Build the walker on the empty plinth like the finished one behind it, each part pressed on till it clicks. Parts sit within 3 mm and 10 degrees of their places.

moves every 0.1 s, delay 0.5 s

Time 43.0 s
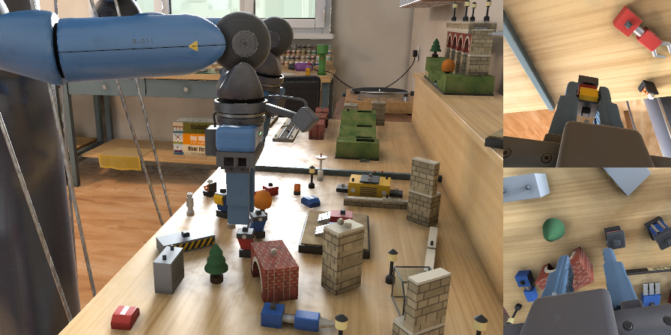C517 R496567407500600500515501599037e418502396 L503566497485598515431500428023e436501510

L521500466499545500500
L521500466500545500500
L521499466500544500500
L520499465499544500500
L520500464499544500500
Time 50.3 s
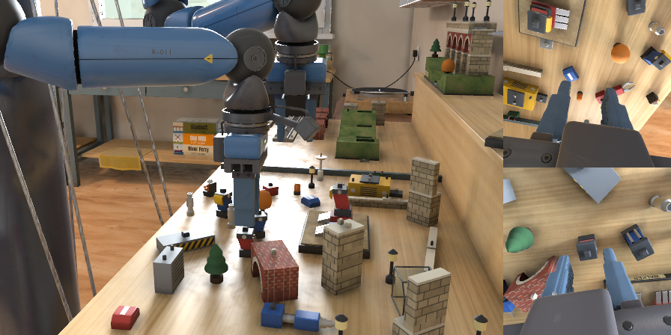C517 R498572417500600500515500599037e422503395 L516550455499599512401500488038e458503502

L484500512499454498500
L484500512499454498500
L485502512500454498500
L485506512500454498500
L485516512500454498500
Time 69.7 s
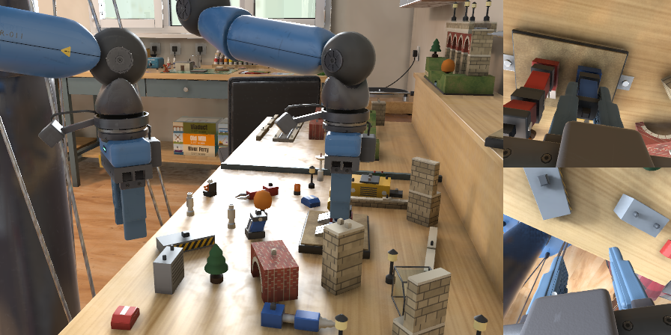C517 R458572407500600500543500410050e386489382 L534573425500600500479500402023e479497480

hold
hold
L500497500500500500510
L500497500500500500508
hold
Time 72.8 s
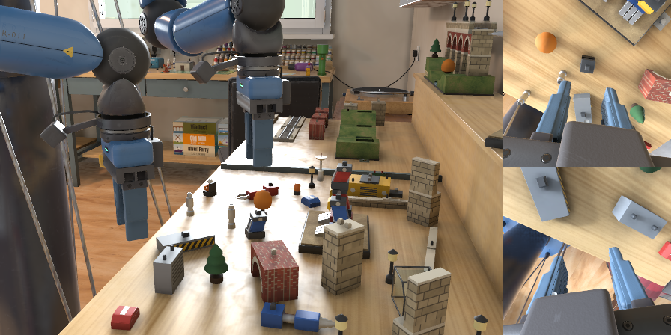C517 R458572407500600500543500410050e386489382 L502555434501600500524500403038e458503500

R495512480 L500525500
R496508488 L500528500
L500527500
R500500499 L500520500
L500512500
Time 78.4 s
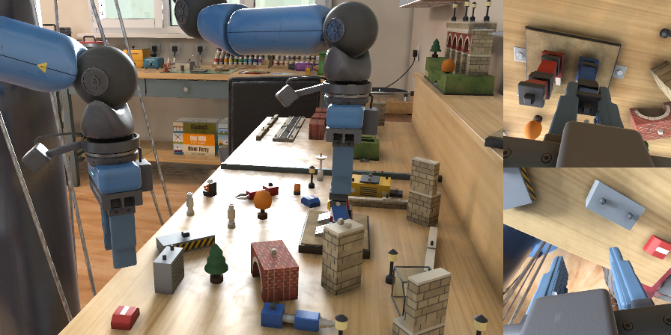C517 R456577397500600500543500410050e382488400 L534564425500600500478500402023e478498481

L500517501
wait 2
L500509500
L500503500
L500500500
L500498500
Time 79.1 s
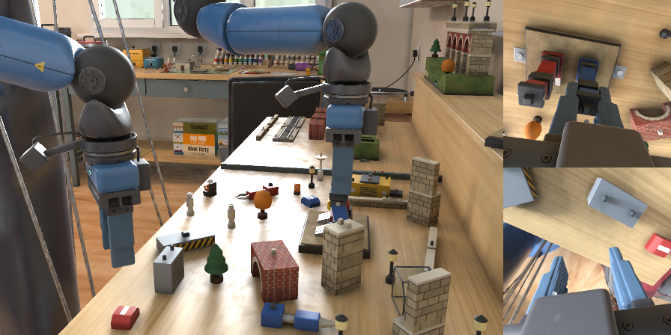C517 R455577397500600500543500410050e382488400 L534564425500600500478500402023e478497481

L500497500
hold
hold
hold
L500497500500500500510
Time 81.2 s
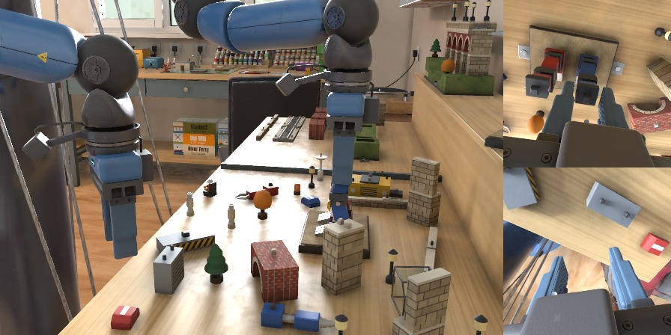C517 R457572399500600500543500410050e382487396 L534556426500600500480500402031e477498482

R521516532 L521500554500467500540
R512513521 L521500555500466500540
R505507510 L521500554500466499500
R501502502 L521500553501466499500
L521503553501467500500
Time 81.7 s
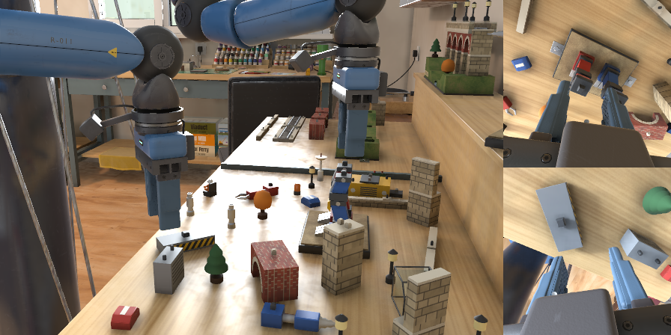C517 R471573418500600500543500410050e403496381 L541552443500600500517500401054e476500489

R500500499 L522508553501467500500
L521519549501469500500
L519529543501473500500
L513535531501481499500
L507536518500489499500
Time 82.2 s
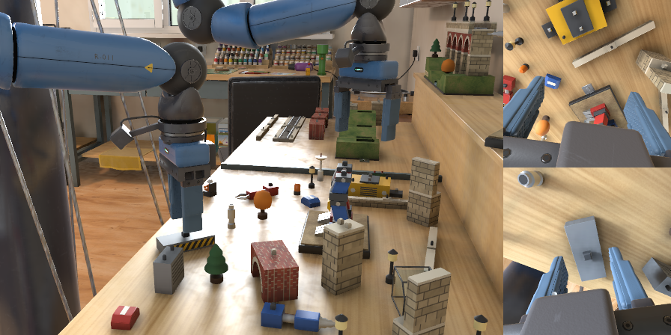C517 R474577424500600500543500410050e409499383 L553552473500600499573500432094e477500497

L503528507
L501517501
L500509499
hold
hold
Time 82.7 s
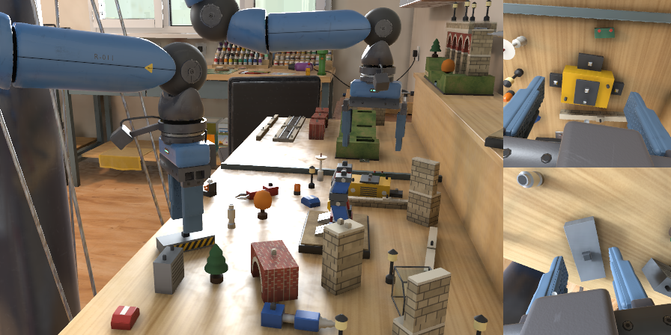C517 R475577424500600500543500410050e409499383 L562568493500600499595500470094e483499501

R499506501500498500500
R499512501500496500500
R499514500
R500513500
R500512500
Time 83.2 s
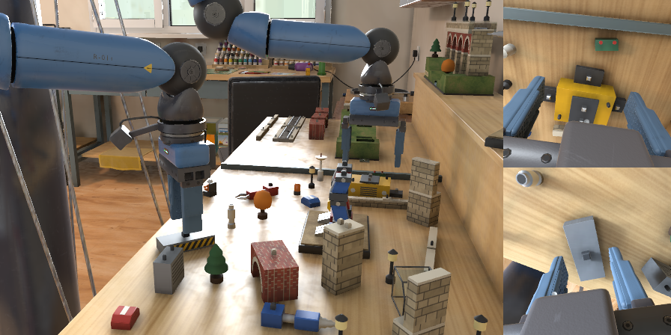C517 R475577424500600500543500410050e409499383 L562573493500600500595500470094e484499501

R499509500
R499504500 L500500500500499500500
R500501500
hold
R500500500500500500460
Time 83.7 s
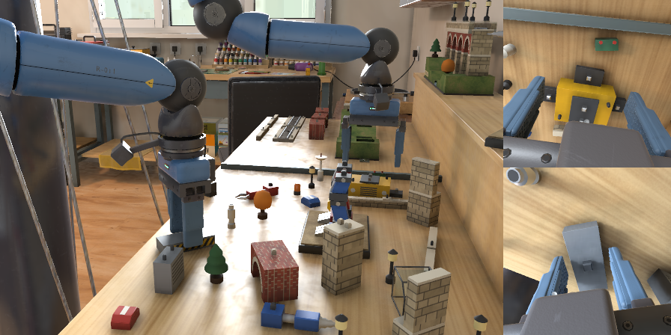C517 R474584424500600500546500411050e410499384 L562573493500600500595500470094e484499501

R500500500500500500460
R500500500500500500460
hold
R500499500500500500463
hold
hold
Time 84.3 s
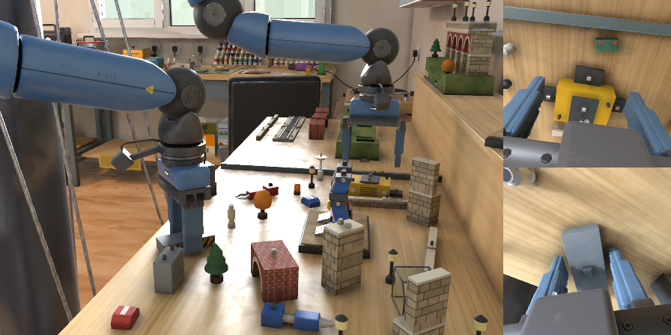C517 R474585424500600500546500411044e411499384 L562573493500600500596500471094e484499501

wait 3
R500492500
R500482500
R501467500500501500500
R504454501500504500500
R513446502500513500500
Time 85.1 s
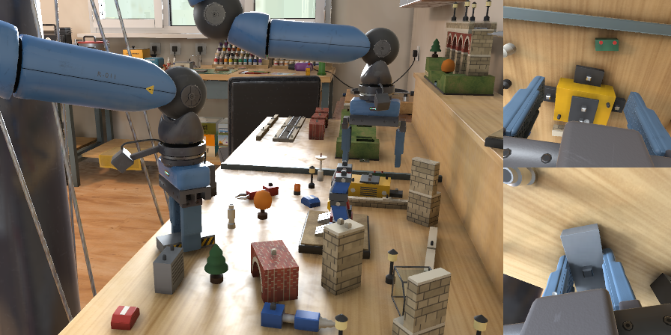C517 R474585424500600500546500411035e411499384 L562573493500600500596500471094e484499501

R523445503500524500500
R533454505500535500500
R541467506499543500500
R545482507499546501500
R544493507500546500500
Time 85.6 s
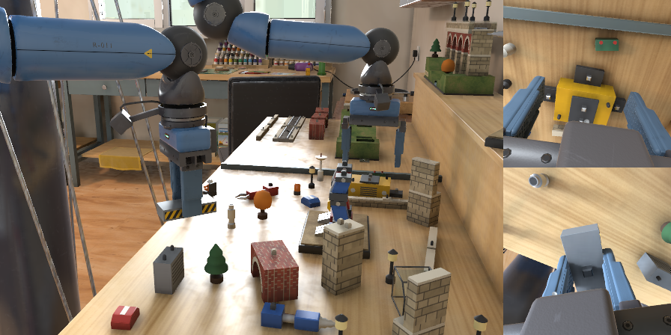C517 R477565424500600500538500407035e408499383 L562573493500600500596500471094e484499501

R544498506500546499500
R543500505500546499500 L499499500
R543499506500547499500
R543499506500547499500
R544499506500546499500
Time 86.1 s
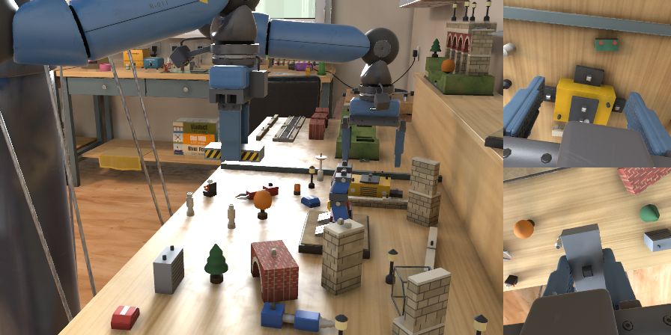C517 R499550427499600500461500408035e426503395 L562573493500600500596500471094e484499501

R543500506500545499500
R536501505500539499500
R528503504501530499500
R516507503501518499500
R506509501500509500500
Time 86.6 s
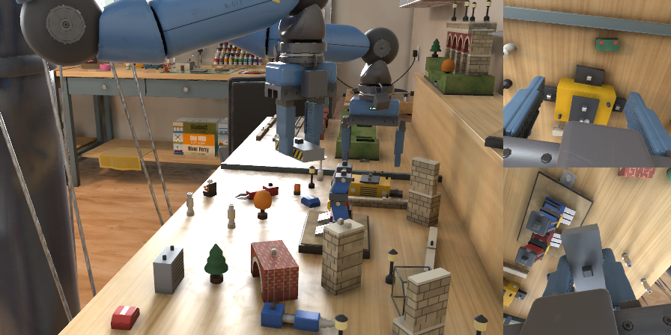C517 R523550430500600500404500473035e448502404 L562573493500600500596500471094e484499501

R502506500
R500502500
hold
hold
hold
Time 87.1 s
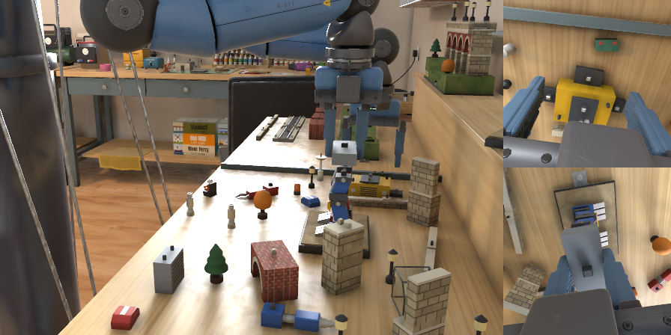C517 R536553432500600500402500521035e460499407 L562573493500600500596500471094e484499501

R499501500500501500500
R499504500
R499506500
R500506500
R500505500
hold
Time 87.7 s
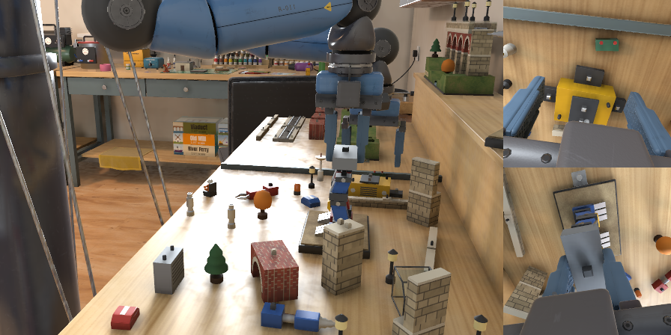C517 R536554432500600500402500522035e460499407 L562573493500600500596500471094e484499501

hold
R500505500
R500509500
R499512500
R499515500
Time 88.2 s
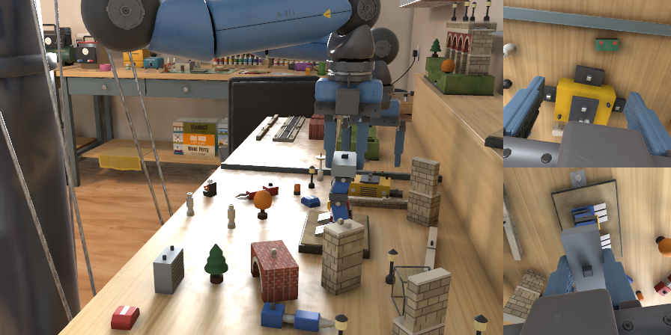C517 R536556432500600501402500522035e460499407 L562573493500600500596500471094e484499501

R499516500
hold
hold
R499509500
R499503500
R500500500
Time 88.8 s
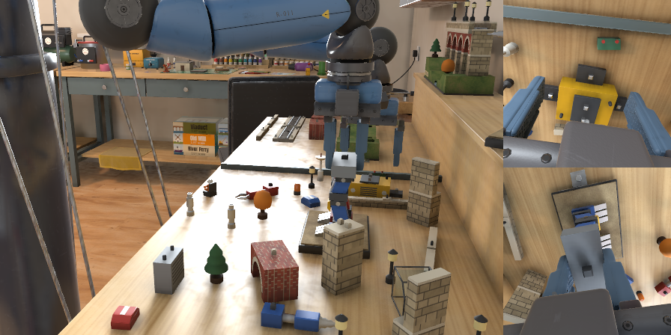C517 R536557432500600501402500522036e461499407 L561573493501600500596499471094e484499501

R500498500
R499497500
hold
hold
hold
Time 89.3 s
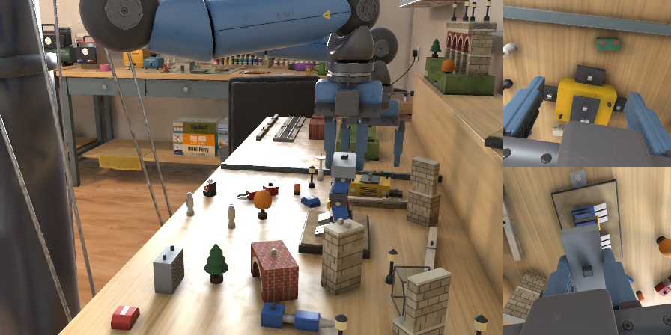C517 R536557432500600501402500522035e460499407 L562573493500600500596500471094e484499501

R500497500500500500510
R500497500500500500508
hold
hold
hold
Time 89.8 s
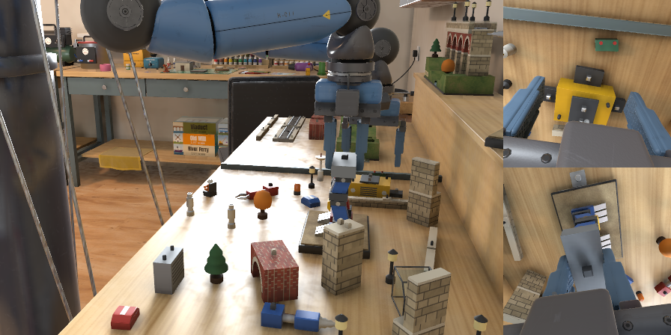C517 R536557432500600501402500522035e460499407 L562573493500600500596500471094e484499501

hold
R499501500
hold
hold
hold
R499491500 L498500491
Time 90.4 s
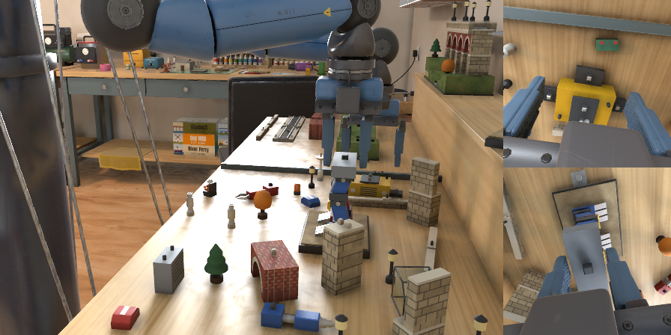C517 R536556432500600501402500522043e460499407 L562573493500600500596500471094e484499501

R499481500 L496500481
R499475498500497500500 L495500477
R497475495500492500500 L495499479
R494484488500482500500 L497499488
R490494481500470500477 L499500496
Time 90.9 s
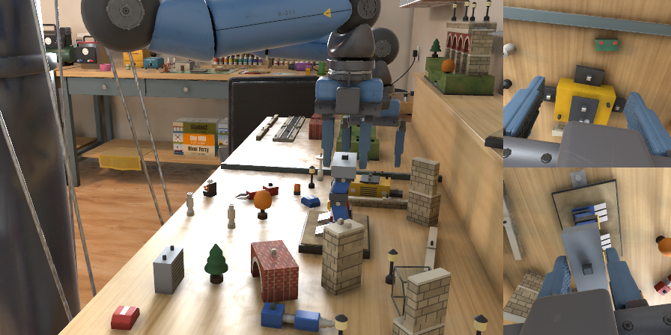C517 R536554432500600500402500522043e460499407 L562573492500600500596500471094e484499501

R487499475499461500500
R485500471499456500500
R484500470500453501500
R484500470500452501500
R485500470500453500500
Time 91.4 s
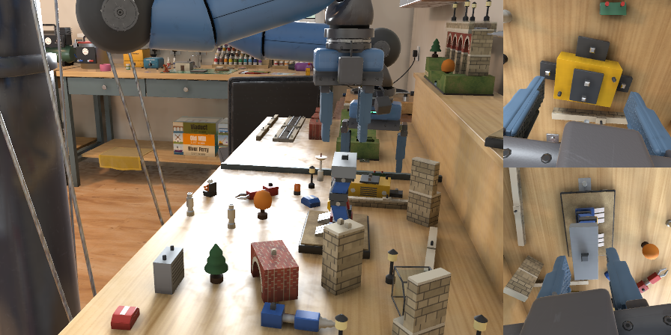C517 R533545427500600501400500494043e457500405 L560573484500600500596500471094e483499498

R485500470499453500500
R485500471499453500500
R485500471500453501500
R485500470500453501500
R484501470499452500500
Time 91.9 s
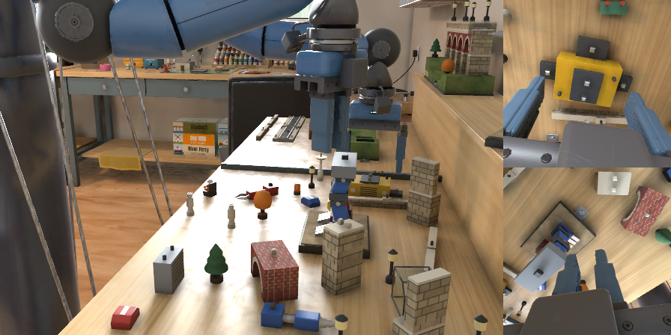C517 R525545410500600501441501419020e447502400 L560573483500600500596500471094e483499498

R484503470499452500500
R484508470500453500500
R485519471500453500500
R486531472499454500500
R487540475499459500500
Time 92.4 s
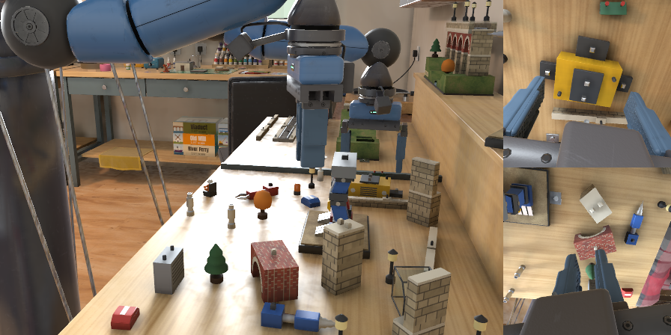C517 R516545394500600500527500404020e438503398 L560573484500600500596500471094e483499498

R489544480500467500500
R493543488500479500500
R497539494499490500500
R499529498
R500518500
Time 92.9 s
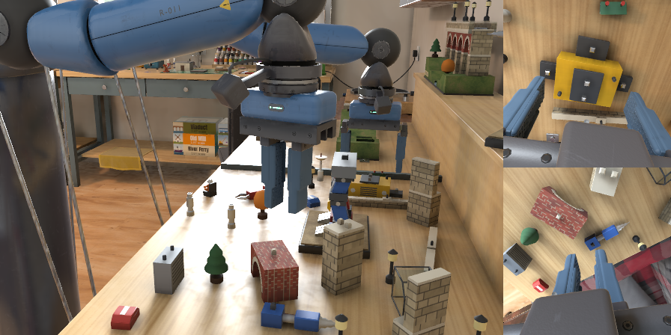C517 R508558378500600500590500457020e431503399 L560573484500600500596500471094e483499498

R500508501
hold
hold
hold
L500505500
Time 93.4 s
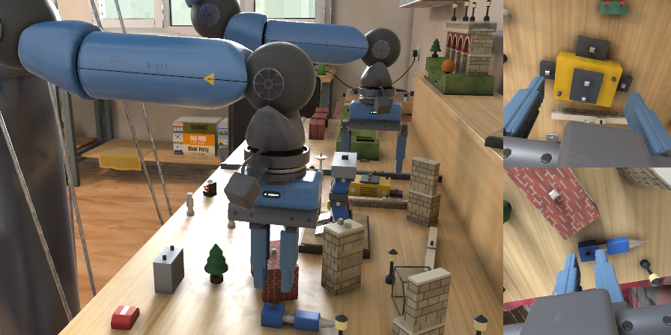C517 R506576375499600500597501476020e431503399 L560573484500600500596500471094e483499498

L499511500
L499514500
L500514500
L500512500
L500509500
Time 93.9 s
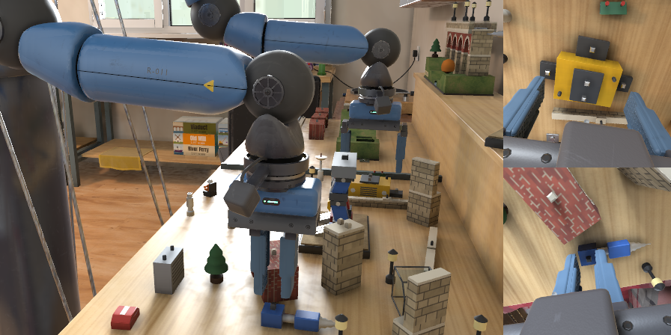C517 R506577375500600500597500476020e431503399 L560574484500600500596500471094e483499498

L499505500
hold
hold
L500499500500500500460
L500500500501500500460
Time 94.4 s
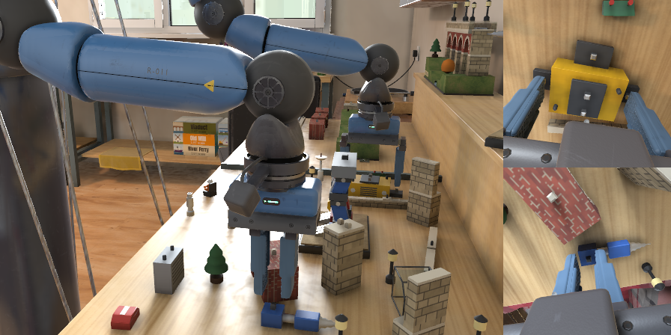C517 R506577375500600500597500476020e431503399 L560581484500600500596500471094e485498498

L500500500500500500460
hold
L500499500500500500460
L500499500500500500490
L500499500500500500490
L500499500500500500490
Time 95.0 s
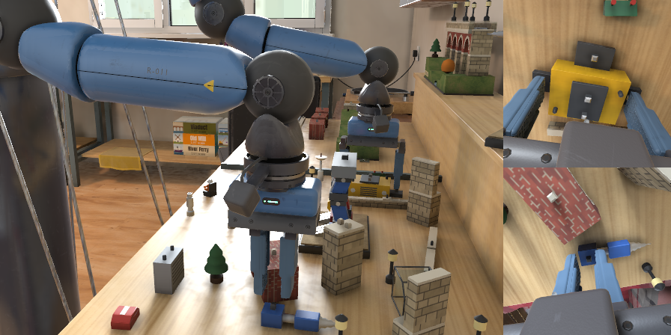C517 R506577375500600500597500476020e431503399 L559582483500600500596500471087e485498498

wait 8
L500491500
L500481500
L499466500
L499453500
L500444500
L499442498500502500500
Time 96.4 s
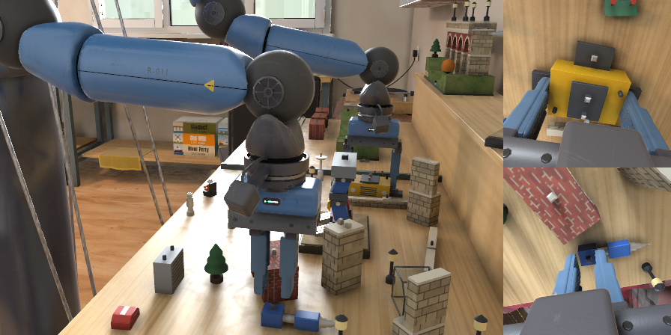C517 R506577375500600500597500476020e431503399 L560581483500600500596500471079e484499498

L495448489500509500500
L490457477500518501500
L483472463501530501500
R500500499 L478485451500540500500
L475494445500545500500
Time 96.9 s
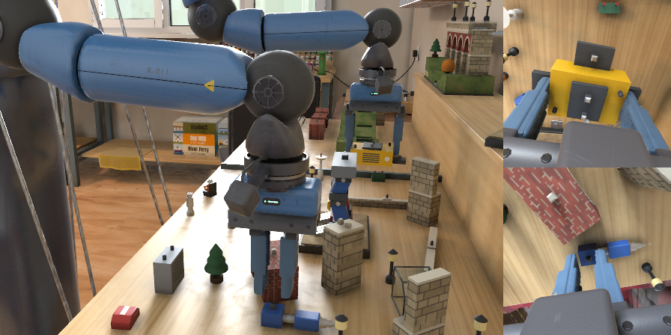C517 R506577375500600500597500476020e431503399 L560558483501600500595499470079e481500499

L474498443500547501500
L474500442500547501500
L475500444499546500500
L478501452499540500500
L483503462500531501500
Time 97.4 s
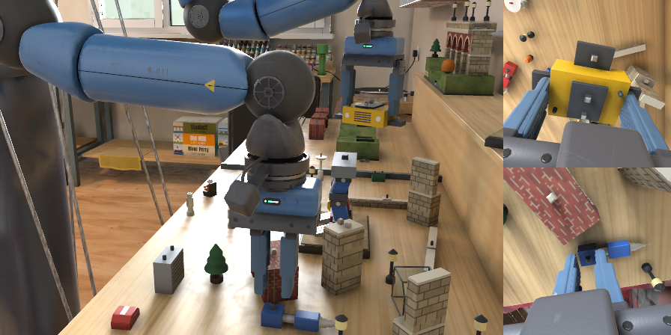C517 R506577375500600500597500476020e431503399 L550541462501600500561500420079e478500493

L490507476500519501500
L496510489499509500500
L498507497
hold
hold
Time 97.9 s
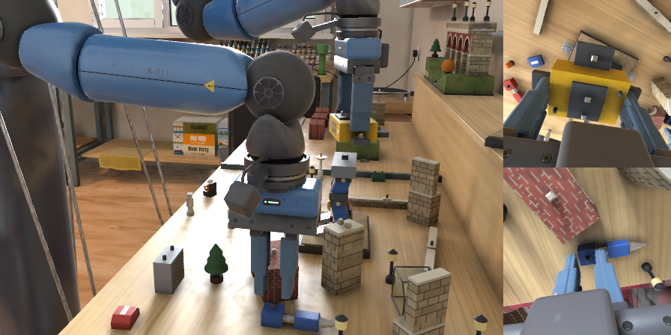C517 R506577375500600500597500476020e431503399 L538542436500600501492501400079e477499485

L500499500
hold
L500500500
L500501501
L500503501500500499500
